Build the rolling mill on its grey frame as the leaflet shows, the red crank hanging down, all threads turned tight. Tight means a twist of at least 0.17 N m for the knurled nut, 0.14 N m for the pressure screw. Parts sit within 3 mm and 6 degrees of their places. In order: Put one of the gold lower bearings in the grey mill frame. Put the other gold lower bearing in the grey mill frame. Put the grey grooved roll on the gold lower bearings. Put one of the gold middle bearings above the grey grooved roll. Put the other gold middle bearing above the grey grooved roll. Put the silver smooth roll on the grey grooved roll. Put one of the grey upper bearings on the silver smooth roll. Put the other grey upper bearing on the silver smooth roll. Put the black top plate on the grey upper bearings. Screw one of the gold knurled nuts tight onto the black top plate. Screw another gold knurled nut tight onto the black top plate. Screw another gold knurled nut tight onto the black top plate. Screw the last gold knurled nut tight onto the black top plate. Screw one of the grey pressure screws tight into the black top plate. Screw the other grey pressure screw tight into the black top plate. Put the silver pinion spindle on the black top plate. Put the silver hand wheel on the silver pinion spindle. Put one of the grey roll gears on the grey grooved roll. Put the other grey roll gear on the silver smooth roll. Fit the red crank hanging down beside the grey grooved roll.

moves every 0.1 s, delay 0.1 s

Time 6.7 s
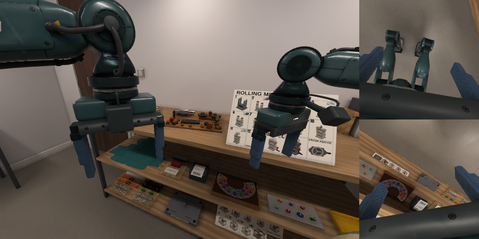C520 R553552325500600500408500461110e611508279 L470541308500600500592500540110e410498265 E477520

hold
R500499500 L500499500
R500495500e500495500 L500495500e500495500
R500490500e500490500 L500490500e500489500
R500485500e500485500 L500485500e500484500
R500481500e500481500 L500481500e500482500
R500477500e499478500 L500477500e501479500
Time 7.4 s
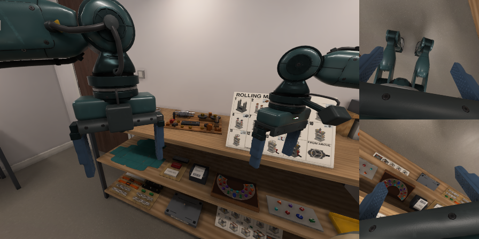C520 R553551325500600500408500461110e611507279 L470540308500600500592500540110e410496265 E477520

R500475500e499477499 L500475500e501478500
R500476500e499478500 L500476500e501478500
R500479500e500479500 L500479500e500479500
R500480500e500479500 L500480500e500479500
R500480500e500479500 L500480500e500479500
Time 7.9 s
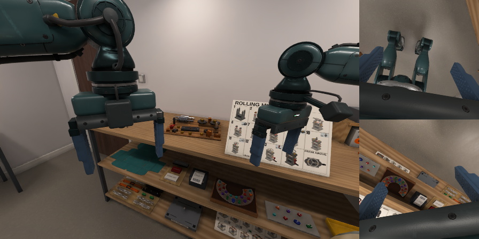C520 R553550325500600500408500461110e610506279 L470539308500600500592500540110e411496265 E477520

R500479500e500479500 L500479500e500479500
R500479500e500479500 L500479500e500479500
R500480500e500480500 L500480500e500480500
R500481500e500481500 L500481500e500481500
R500480500e500480500 L500480500e500481500
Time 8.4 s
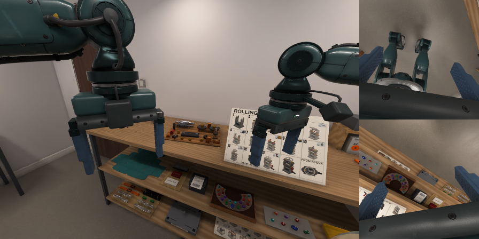C520 R553550325500600500408500461110e610507279 L470539308500600500592500540110e411496265 E477520

R500480500e500480500 L500480500e500480500
R500480500e500480500 L500480500e500480500
R500481500e500481500 L500481500e500480500
R500481500e500480500 L500481500e500480500
R500481500e500480500 L500481500e500480500
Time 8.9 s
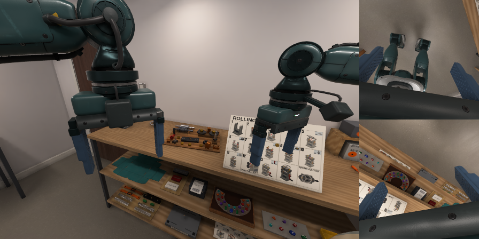C520 R553550325500600500408500461110e610506278 L470539308500600500592500540110e411496265 E477520

R500481500e500480500 L500481500e500480500
R500480500e500481500 L500481500e500481500
R500480500e500481500 L500480500e500481500
R500481500e500481500 L500480500e500481500
R500482500e500481500 L500481500e500481500
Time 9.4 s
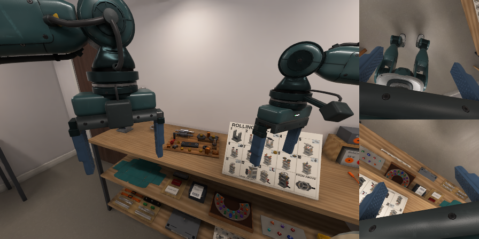C520 R553550325500600500408500461110e610506278 L470539308500600500592500540110e411496265 E477520

R500482500e500482501 L500483500e499481501
R500485500e502483501 L500486500e498481501
R500490500e501487501 L500490500e498486501
L500495500e499494500
R500499500
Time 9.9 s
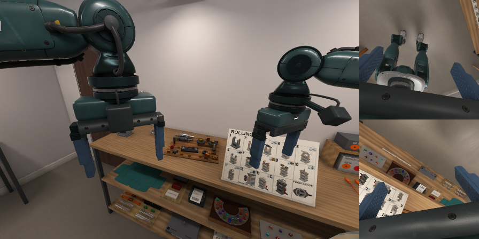C520 R553552325501600500408500461110e611509279 L470541308500600500592500540110e410498265 E477520

hold
hold
hold
hold
R500500502501500500500
R500501505502500500500
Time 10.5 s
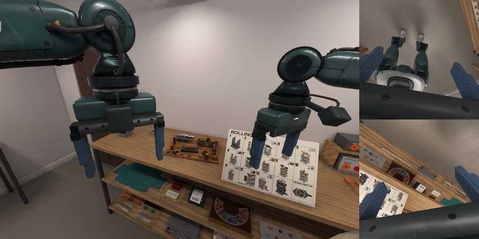C520 R553552325500600500408501461110e611508279 L470541308500600500592500540110e410498265 E477520

R501501508504500501500
R502502512506500501500e502501497
R503502516508499501500e501500496
R503502520510499501500e502501496
R504502524512499502500e503503496
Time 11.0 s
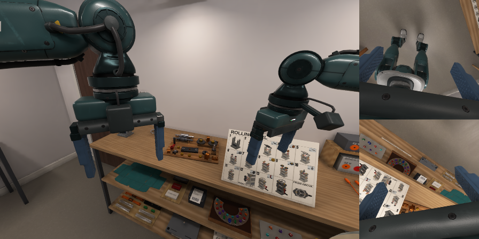C520 R554553333499599513408504460110e612509278 L470541308500600500592500540110e410498265 E477520

R506501528514498501500e504504495
R507499531516497501500e504505495
R507498534518496500500e504505495
R509496536519495499500e504505494
R510493537521494498500e505507494
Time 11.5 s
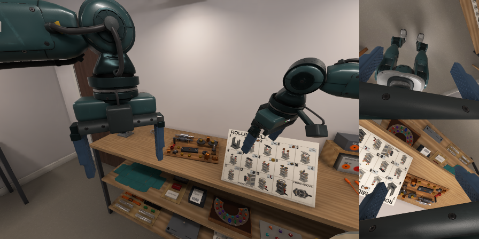C520 R558553350496591542411516457110e614512275 L470541308500600500592500540110e410498265 E477520

R510490538523493497500e505507493
R510487538524491496500e505507493
R510484536524489494500e506509493
R508482534525488492500e506510494
R505480531526488491500e505510495
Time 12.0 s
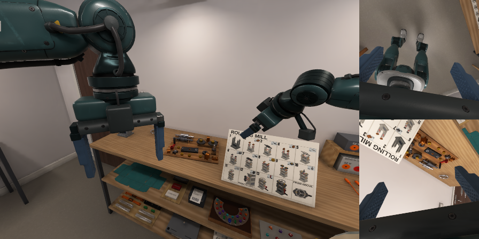C520 R563545370491565575423543454110e616517272 L470541308500600500592500540110e410498265 E477520

R502478527526487490500
R498478522526485489500
R493479517525485489500
R487481513524484490500
R481483508523483490500
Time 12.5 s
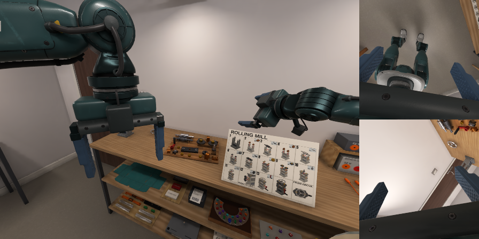C520 R560534381476527593446576464110e619523271 L470541308500600500592500540110e410498265 E477520

R477487503521483491500e503513504
R472491499518482492500e502511506
R469497495516481492500e501512509
R467502492514481492500e501513510
R465508488511480492500e500514512
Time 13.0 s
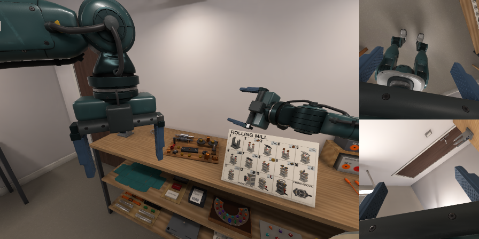C520 R544531380446503584470593478110e620530274 L470541308500600500592500540110e410498265 E477520

R464514485509480491500
R465520483507480490500
R467527481505479488500e498512513
R470534480502480486500e498513513
R473540479500481484500e497513514
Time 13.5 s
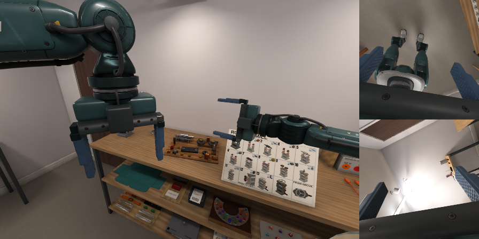C520 R526543370419509558497598482110e620537281 L470541308500600500592500540110e410498265 E477520

R478544479500482482500e497512513
R483548480499483481500e496512514
R489551482498485480500e496511513
R495552484498488478500e496509512
R500553487498490477500e495510512
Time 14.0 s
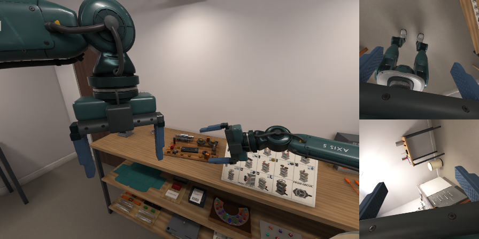C520 R518570360415541532538591484110e617543288 L470541308500600500592500540110e410498265 E477520

R505551491498492477500
R510549495499494477500
R515546498499496476500
R518542500500497476500
R520537504501499477500
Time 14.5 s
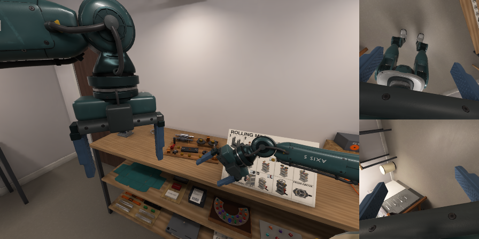C520 R524596357438575523575566489110e614549295 L470541308500600500592500540110e410498265 E477520

R521533507502501478500e494505510 Le499500500
R523529509503502479500
R523522511504503481500
R523519511504504482500
R522515512505504483500
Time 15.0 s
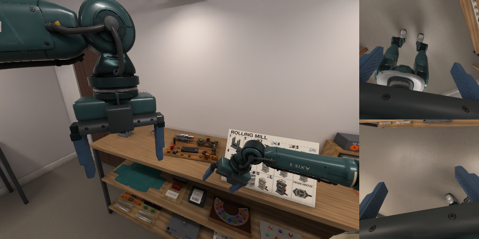C520 R536610362471591529593534488110e611552300 L470541308500600500592500540110e410498265 E477520

R520511512505504484500
R518507512506505486500
R516504512506505487500
R515503511506504489500
R513501511506504491500
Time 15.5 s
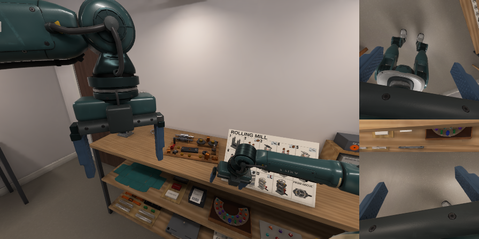C520 R546614369497591541598511482110e608555303 L470541308500600500592500540110e410498265 E477520

R511500509505504492500
R509499507504503493500e496500505
R507499506504502495500e497497504
R505499505503502496500e498499503
R503499503502501497500
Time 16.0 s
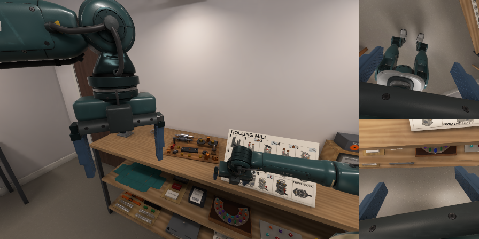C520 R550614373510587548597501477110e607555305 L470541308500600500592500540110e410498265 E477520

hold
R501500500
hold
hold
hold
B503500501
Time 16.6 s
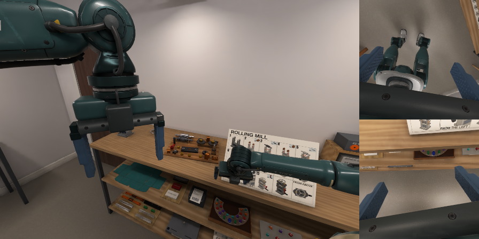C520 R551613373511587548597500477110e607555305 L470541308500600500592500540110e410498265 E477520

B509499502
B519499505
R499501502 B529498507
B538497510
B545497512
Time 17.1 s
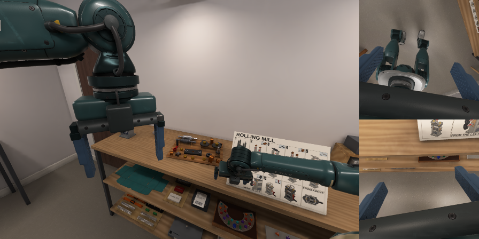C520 R551613373511587548597500477110e607555306 L470540308500600500592500540110e410498265 E477520

B551497514
B557497515
B562496516
B566496517
B567496517
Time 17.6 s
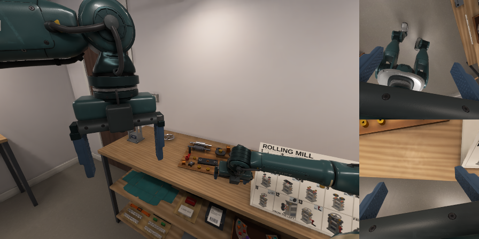C520 R551613373511587548597500477110e607555306 L470541308500600500592500540110e410498265 E477520

B568496518
B568496518
B566496517
B562496516
B558496515
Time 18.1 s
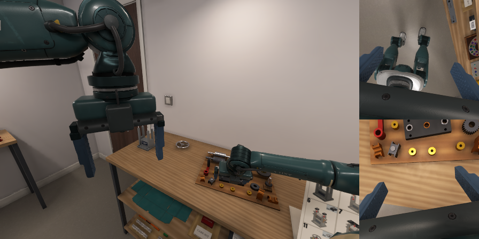C520 R551614373511587548597500477110e607555305 L470541308500600500592500540110e410498265 E477520

B552497514
B546497512
B538498510
B530498508
B520498505
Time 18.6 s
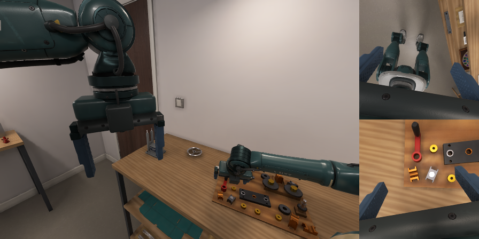C520 R551614373511587548597500477110e607555305 L470541308500600500592500540110e411498265 E477520

B511499503
hold
hold
hold
hold
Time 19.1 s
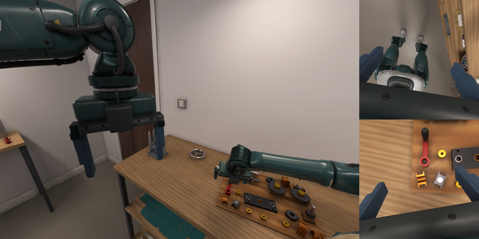C520 R551613373511587548597500477110e607555306 L470540308500600500592500540110e410498265 E477520

hold
hold
hold
E499501
E483511
E455531
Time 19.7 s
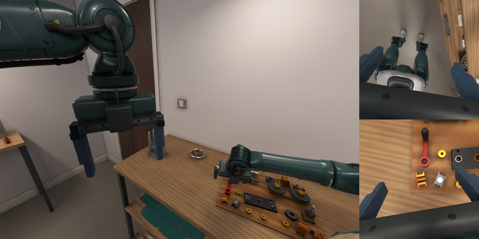C520 R549613374511587548598500479110e606555307 L469540307500600500591500541110e410498264 E476521

E423552
E402567
E400567
E421554
hold
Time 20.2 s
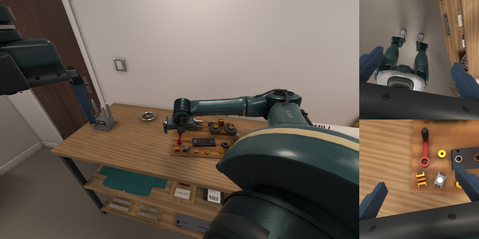C538 R480608385488587548597500524110e561549350 L438535290500600500564500577110e404492225 E450538

hold
hold
hold
hold
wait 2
R500503500500500500484
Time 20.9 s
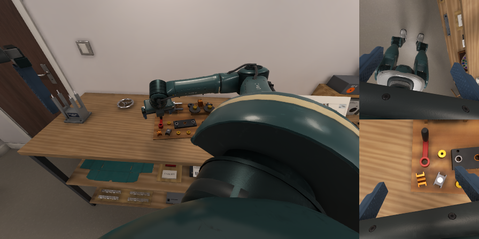C541 R469607384485587547595500531110e552548355 L434534286500600500558500581110e405491219 E446541

R500506499500500500469
R500510499
R499514498500500500463
R499518498
R500521498500500500465
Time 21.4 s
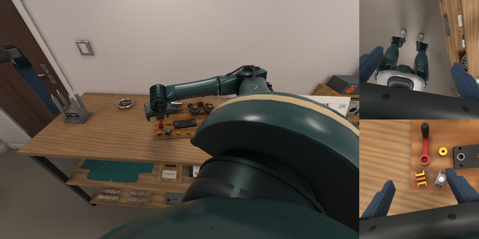C541 R469613383485587547595500531074e551550355 L434534286500600500558500581110e405491219 E446541

R500522498
R499521497500500500468
R499521497
R500521497500500500485
R500519498
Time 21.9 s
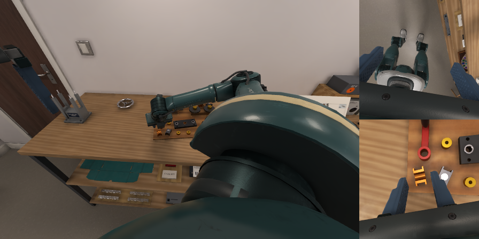C541 R469625382485587547595500531032e549554355 L434534286500600500558500581110e405491219 E446541

R499516499
R499511499
R500507499
hold
R500501500
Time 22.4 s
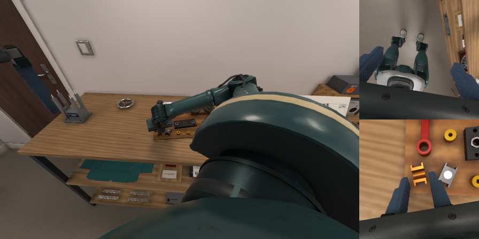C541 R469630381485587547595500531032e547556355 L434534286500600500558500581110e405491219 E446541

hold
hold
R500502499501500500500
R500505499
R500510499
R500513500
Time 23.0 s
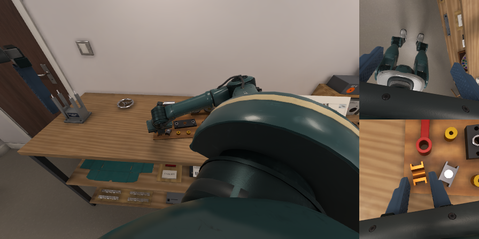C541 R468632381485587548595500531032e547557355 L434534286500600500558500581110e405491219 E446541

R500514500
R499514500
R499510500
R500506500
hold
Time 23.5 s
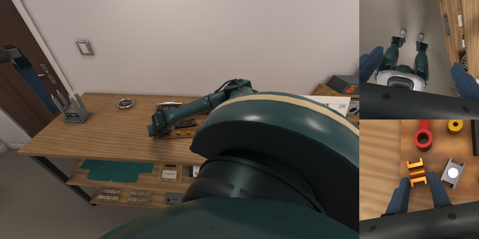C541 R468639381485587548595500531032e545560355 L434534286500600500558500581110e405491219 E446541

hold
R500500500500500500477
hold
hold
hold
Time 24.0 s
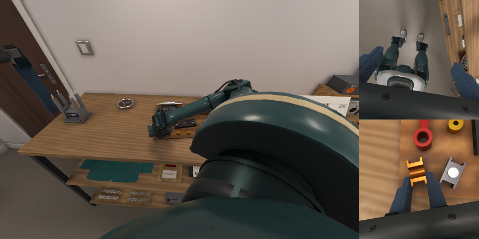C541 R468639381485587548595500531024e545560355 L434534286500600500558500581110e405491219 E446541

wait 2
R500494500
R499487500
R493477500500501500500
R485469499500503500500e491493504
R474462498500505500500e479496506
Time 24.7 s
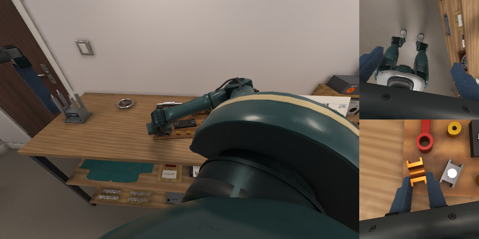C541 R466632381485587548596500530024e544558356 L434534286500600500558500581110e405491219 E446541

R465459498500507500500e468499507
R457458498499508500500
R453458498499509500500
R452459497500510500500
R452459497501510500500
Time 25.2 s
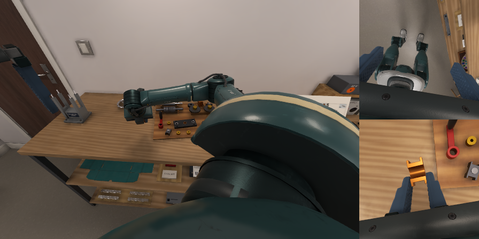C541 R445609380493587548599500515024e521557358 L434534286500600500558500581110e405491219 E446541

R451459498501509500500
R452459498500509500500
R457463497500508500500
R463468497501507501500
R473477499501505501500
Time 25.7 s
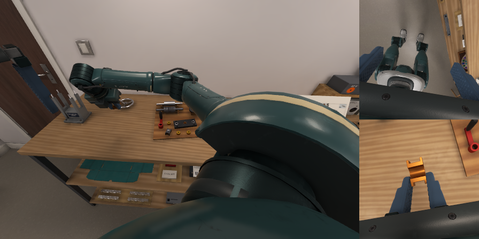C541 R420588378501587549600499498024e492550352 L434534286500600500558500581110e405491219 E446541

R483485500501503500500
R492493500
hold
hold
hold
hold
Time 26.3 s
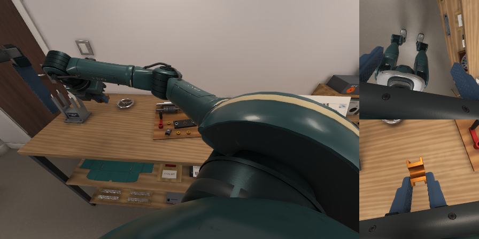C541 R413582378503586550600500494024e486547349 L434534286500600500558500581110e405491219 E446541

B502501500
B508502500
B518504500
B528506501
B538508501
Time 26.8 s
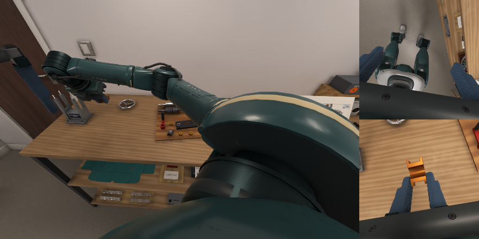C541 R413582378503586550600500494024e485547350 L434533286500600500558500581110e404491219 E446541

B545510501
B552512500
B557513500
B562514501
B565515501
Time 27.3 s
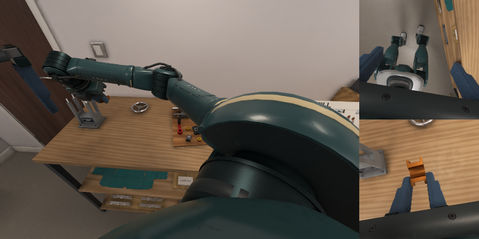C541 R413582378503586550600500494024e486547349 L434533286500600500558500581110e405491219 E446541

B566515501
B565514501
B564514501
B561514501
B558513501
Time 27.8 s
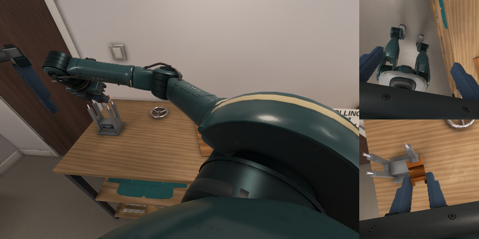C541 R413583378503587550600500494024e486547349 L434534286500600500558500581110e405491219 E446541

B552512501
B545510501
B537508501
B528506500
B519505500
